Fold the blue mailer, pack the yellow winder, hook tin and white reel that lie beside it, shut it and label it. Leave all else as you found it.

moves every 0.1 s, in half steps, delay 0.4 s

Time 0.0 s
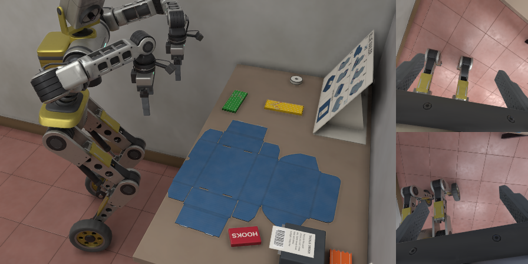C539 R454692530500600500499500400110e393650494 L476707606500600500499500400110e461663676

hold
R500494500 L500494500
R500480500e500482500 L500480500e500482500
R500464500e500464500 L500464500e500464500
R500454500e500456500 L500454500e500456500
R500454500e500456500 L500454500e500456500
R500460500e500458500 L500460500e500458500
R500474500e500468497 L500474500e501468502
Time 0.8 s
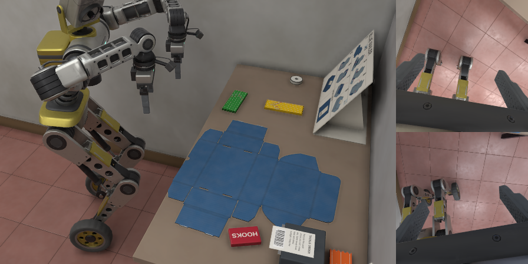C539 R455689530500600500499500400110e393649494 L476704606500600500499500400110e461662676

hold
hold
hold
hold
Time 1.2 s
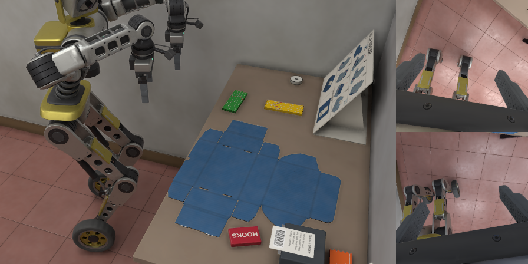C539 R454679530500600500499500400110e393639494 L476694606500600500499500400110e461652676

hold
B500500499
B500500494
B500500485
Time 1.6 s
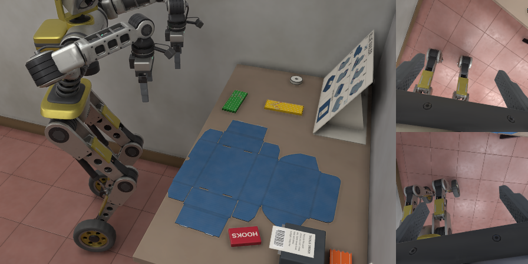C539 R454679530500600500499500400110e393637494 L476694606500600500499500400110e461650676

B500500474
R499500498 B500500465
L499500498 B500500456
B500500449
R499500498 B500500442
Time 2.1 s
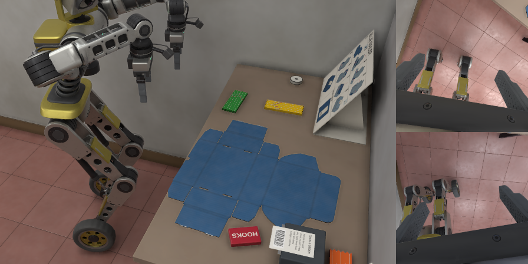C539 R453679529500600500497500400110e391637494 L476694604500600500497500400110e462650674

B500500435
L500498497 B500500430
B500500426
B500500423
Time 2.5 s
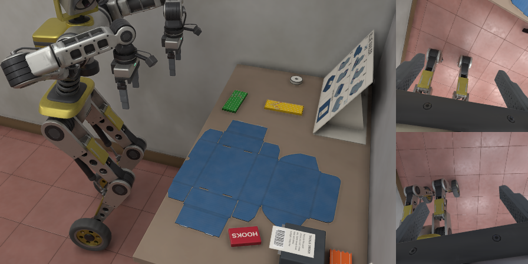C539 R440679519500600500484500401110e375637493 L474694591500600500484500401110e469650662

B500500422
B500500421
R498500501 B500500422
B500500424
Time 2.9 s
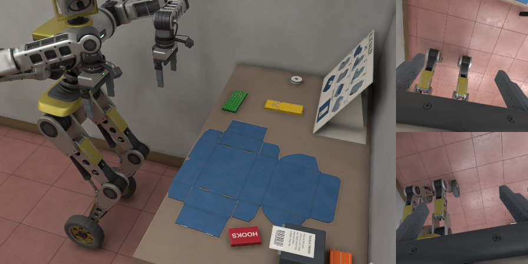C539 R418679508500600500463500407110e348638496 L466694571500600500463500407110e476650641

B500500427
B500500432
B500500437
B500500443
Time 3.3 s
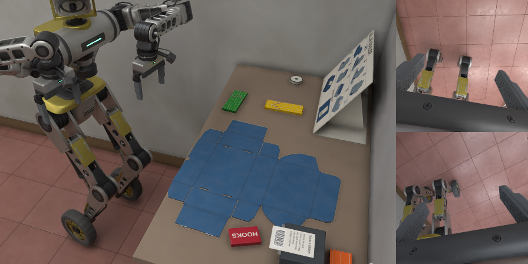C539 R391679501500600500442500419110e320638506 L452694550500600500442500419110e479650616

L501500502 B500500451
R502500499 B500500459
B500500468
B500500477
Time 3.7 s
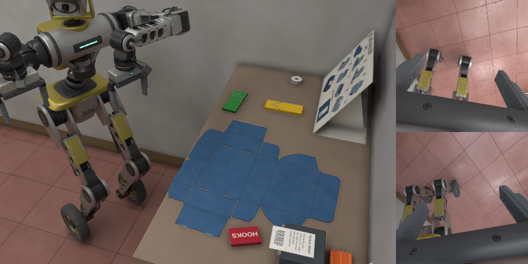C539 R366679500500600500426500433110e298638520 L437694536500600500426500433110e477650594

B500500486
R503498500 L501500502 B502500495
B509500500
B521500501
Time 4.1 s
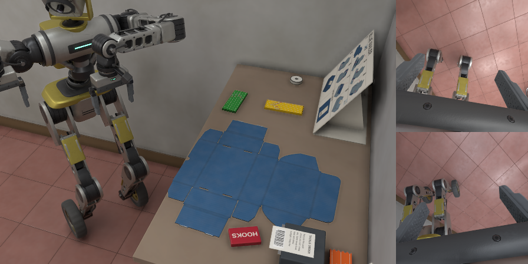C539 R351679503500600500418500443110e286638532 L426694528500600500418500443110e473650581

B534500500
B546500500
L503502497 B554500500
B559500500
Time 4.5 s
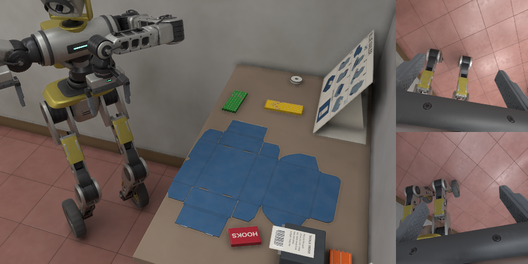C539 R349678502500600500416500445110e285637533 L424693527500600500416500445110e474650578

B561500500
B560500500
B556500500
B549500500
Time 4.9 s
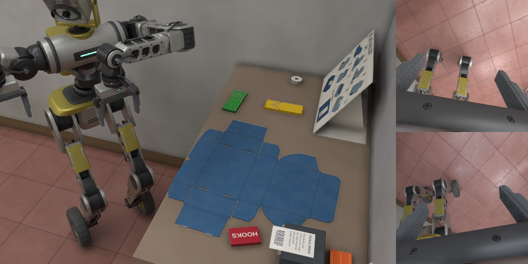C539 R359679486500600500416500445110e295637517 L435693511500600500416500445110e484650562

B540500500
B529500500
B516500500
B504500503
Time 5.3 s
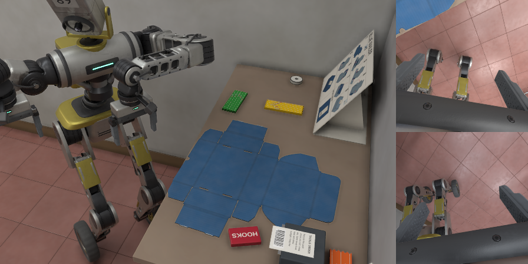C539 R372679466500600500416500445110e310637495 L448694491500600500416500445110e498650540

B498500512
B498500525
B500500539
R504502499 B501500551
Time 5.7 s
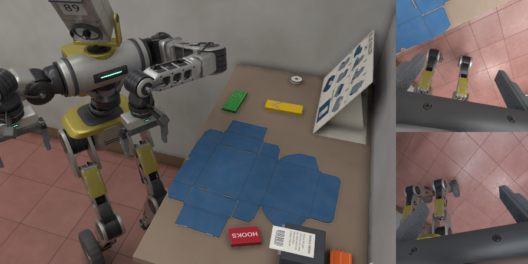C539 R382679452500600500416500445110e318637483 L457694476500600500416500445110e506650529

L501500502 B501500560
B501500567
L501500502 B500500571
R502500499 B500500572
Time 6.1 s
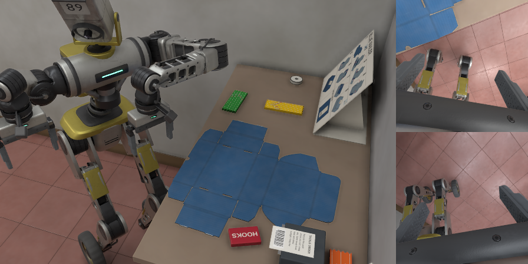C539 R389679451500600500420500439110e323637477 L463694481500600500421500439110e508650536

B500500570
B500500566
B500500559
B500500549
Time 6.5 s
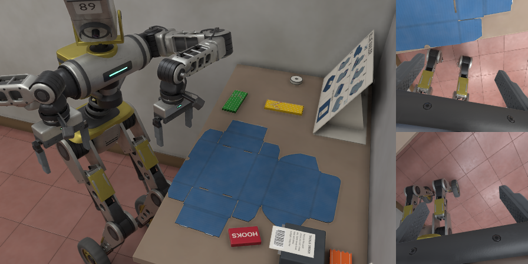C539 R413679450500600500434500425110e343637462 L479694493500600500434500425110e512650557

B500500537
R497500500 L499500498 B500500524
B500500510
R496500498 L499500498
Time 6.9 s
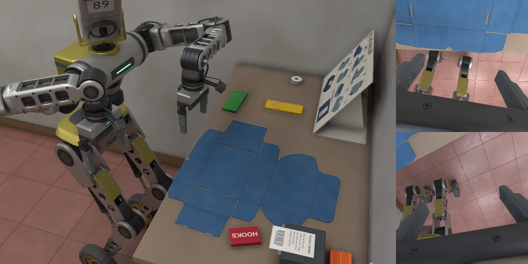C539 R437679453500600500451500413110e366637451 L493694509500600500451500413110e512650578

hold
R500500500
hold
hold
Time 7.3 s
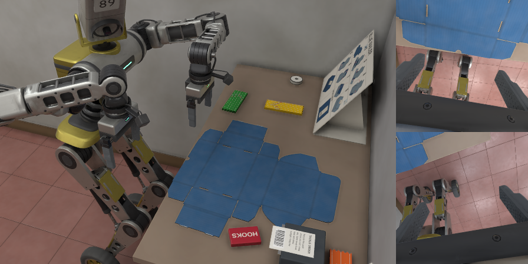C539 R446679456500600500458500409110e375637447 L497694516500600500458500409110e511650586

hold
hold
R500502497500502500500
R496504493502504499500
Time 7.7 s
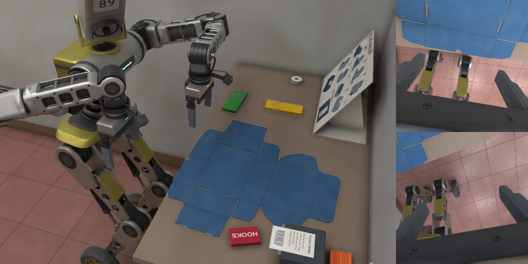C539 R445679455500600500458500409110e375637447 L497694516500600500458500409110e511650586

R494506487505506496500e487514497
R495510481505510496500e485516497
R495514478506512495500e483524496
R493518475508514494500e479532494
R493522472509516492500e479536494
R494528474509516492500e481542492
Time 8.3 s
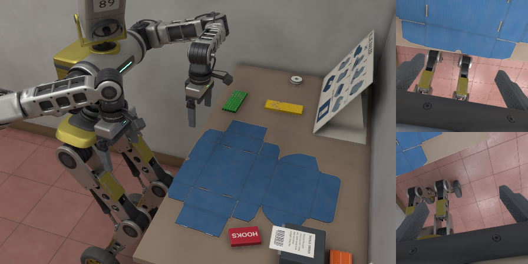C539 R444680453502600502454503411110e373639447 L497694516500600500458500409110e511650586

R497536474512516493500e484550490
R501542476515514493500e488554489
R506546479515512493500e495558488
R514552486515512496500e503560487
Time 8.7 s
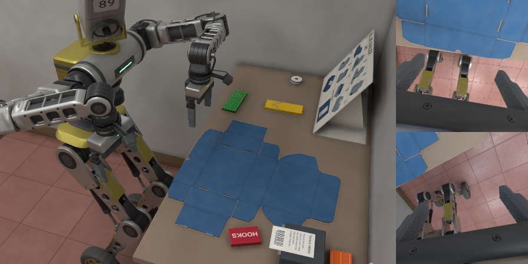C539 R443684448507599508445511417110e369646446 L496694516500600500458500409110e511650586

R521556493515510496500e511560485
R530558502515506496500
R539556510513502497500e531562485
R545560517513498500500e543558486 Le500500500
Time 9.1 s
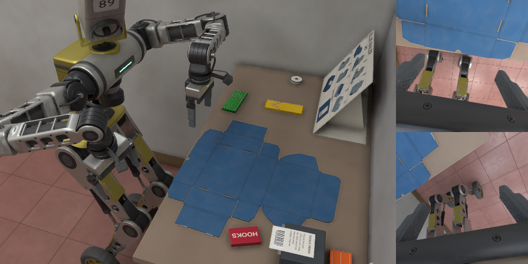C539 R444694443514597518438523425110e367658443 L497694516500600500458500409110e511650586

R554554525510496500500e551546487
R558548533506492501500e558540489
R560546539503490503500e562534490
R561540540498488504500e569526493
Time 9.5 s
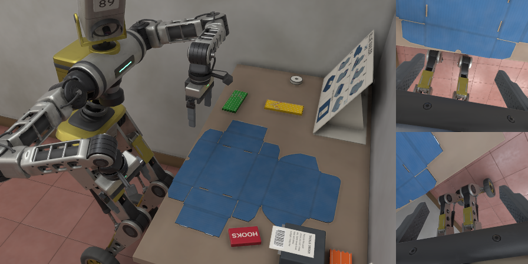C539 R450705443517595527435531430110e371672440 L496694516500600500458500409110e511650586

R561532540495486504500e573512494
R559526540493484504500e570502497
R555522538488484505500e570496500
R549518535485486504500e567490502
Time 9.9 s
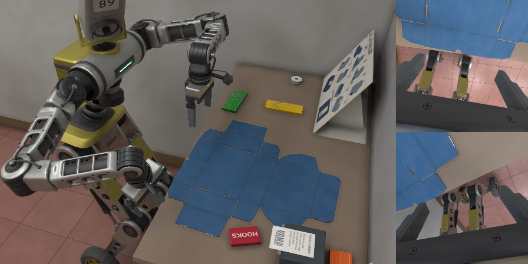C539 R464718451514593533440534428110e384681438 L497694516500600500458500409110e511650586

R544512529483486504500e563484505
R539508522481486502500e556474506
R535506518481488502500e549470506
R530502511481490502500e546476509
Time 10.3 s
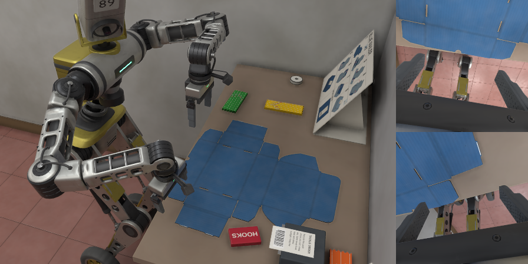C539 R477723460507596527448527419110e401682437 L497694516500600500458500409110e511650586

R525500508483492501500e539480510
R522498505486492501500e533478509
R517498502487494500500e524478507
R513498500490496500500e521482506
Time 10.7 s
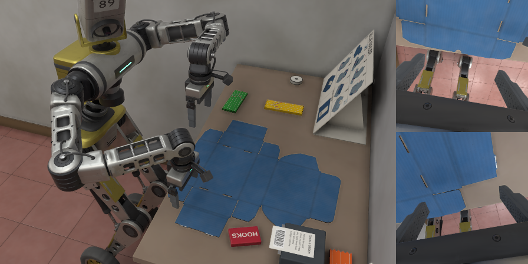C539 R486725464502599514456513411110e414677438 L497694516500600500458500409110e511650586

R508498501493496501500e514488504
R504500499496498501500
hold
hold
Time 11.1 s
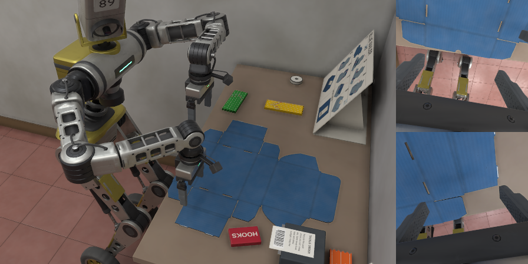C539 R490725465500600504460504408110e421672440 L497694516500600500458500409110e511650586

R496502508500500500460 L506506501
R481510536500500500460 L528536503
R462520567500500500460 L556570506500498500500
R455524581500500500460 L568584507
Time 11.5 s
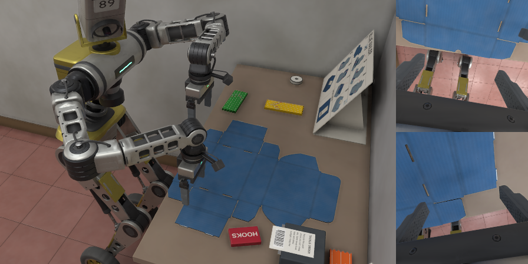C539 R491724465500600500462500408110e423671441 L497694516500600500458500409110e511650586

R455524584500500497460 L568584507500498500500
R454524582499502493461 L568584507
R455524581494502487500 L568584507500498500500e506538508
R457524580492502481500 L568586507
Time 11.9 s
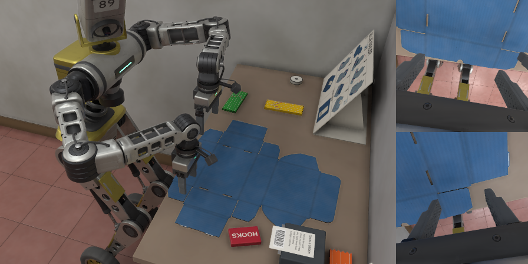C539 R487727473500600500462500408069e422672440 L503702516500600500459500409110e513655588

R458524578491504476500 L562588506499498498500
R460532574491506476500 L544594503499498498500
R464544566491504476500 L524594501
R480564542490504475500 L510572500
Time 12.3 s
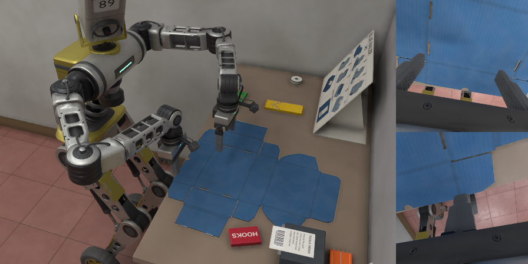C539 R476733493508600496461499408000e423675441 L520723518499600500460500408110e515665590

R497576518491504476500e523552528 L503540500
R501552504494502487500 L500516500500498500500
R500518500498500494500 L498512504500500500500
L490512532500504500500e509498534
